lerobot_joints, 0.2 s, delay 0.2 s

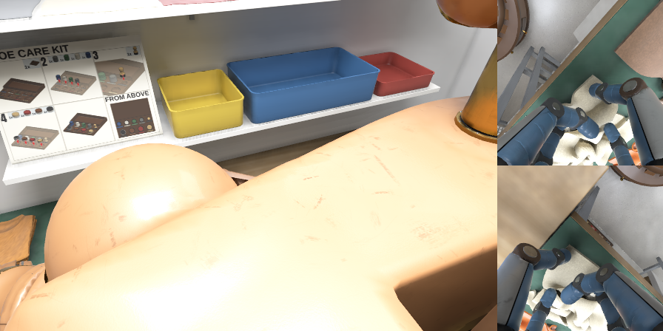R joints 22 57 -116 117 33 -90 16, 440 62 22, 28 0 -96, 1 100 0, 45, tips 0 -32 179, -21 0 142, 0 32 179, -72 0 179. L joints 64 76 -138 133 27 -67 0, 441 244 24, 28 -1 -96, 1 100 0, 45, tips 0 32 179, -21 0 142, 0 -32 179, -72 0 179. Torso joints 436. Base. Camera -85 233 920, 72 -28 -64, -36 -93 1
{"right_j1.pos": 22.1, "right_j2.pos": 56.6, "right_j3.pos": -116.0, "right_j4.pos": 117.2, "right_j5.pos": 33.0, "right_j6.pos": -90.1, "right_j7.pos": 15.9, "right_grip.pos": 23, "right_thumb_x.pos": 0.0, "right_thumb_y.pos": -32.2, "right_thumb_z.pos": 179.0, "right_index_x.pos": -20.8, "right_index_y.pos": 0.0, "right_index_z.pos": 141.6, "right_middle_x.pos": -0.3, "right_middle_y.pos": 32.3, "right_middle_z.pos": 178.8, "right_ring_x.pos": -71.9, "right_ring_y.pos": 0.0, "right_ring_z.pos": 178.9, "left_j1.pos": 63.7, "left_j2.pos": 76.3, "left_j3.pos": -138.2, "left_j4.pos": 132.7, "left_j5.pos": 26.7, "left_j6.pos": -67.3, "left_j7.pos": 0.4, "left_grip.pos": 23, "left_thumb_x.pos": 0.0, "left_thumb_y.pos": 32.2, "left_thumb_z.pos": 179.0, "left_index_x.pos": -20.6, "left_index_y.pos": 0.0, "left_index_z.pos": 142.0, "left_middle_x.pos": 0.1, "left_middle_y.pos": -32.1, "left_middle_z.pos": 178.5, "left_ring_x.pos": -72.0, "left_ring_y.pos": 0.1, "left_ring_z.pos": 178.7, "t1.pos": 436.0, "forward.pos": 0.0, "left.pos": 0.0, "turn_left.pos": 0.0}

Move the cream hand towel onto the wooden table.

{"right_j1.pos": 22.1, "right_j2.pos": 56.5, "right_j3.pos": -116.1, "right_j4.pos": 117.0, "right_j5.pos": 32.9, "right_j6.pos": -89.9, "right_j7.pos": 15.9, "right_grip.pos": 23, "right_thumb_x.pos": 0.0, "right_thumb_y.pos": -31.9, "right_thumb_z.pos": 179.1, "right_index_x.pos": -20.3, "right_index_y.pos": 0.0, "right_index_z.pos": 142.3, "right_middle_x.pos": -0.3, "right_middle_y.pos": 32.5, "right_middle_z.pos": 178.9, "right_ring_x.pos": -71.8, "right_ring_y.pos": 0.0, "right_ring_z.pos": 178.6, "left_j1.pos": 63.6, "left_j2.pos": 76.0, "left_j3.pos": -138.3, "left_j4.pos": 132.3, "left_j5.pos": 26.5, "left_j6.pos": -67.2, "left_j7.pos": 0.3, "left_grip.pos": 23, "left_thumb_x.pos": 0.0, "left_thumb_y.pos": 31.9, "left_thumb_z.pos": 179.0, "left_index_x.pos": -20.6, "left_index_y.pos": 0.0, "left_index_z.pos": 142.1, "left_middle_x.pos": 0.1, "left_middle_y.pos": -31.8, "left_middle_z.pos": 178.5, "left_ring_x.pos": -71.5, "left_ring_y.pos": 0.1, "left_ring_z.pos": 178.8, "t1.pos": 435.9, "forward.pos": 0.0, "left.pos": -0.1, "turn_left.pos": 0.0}
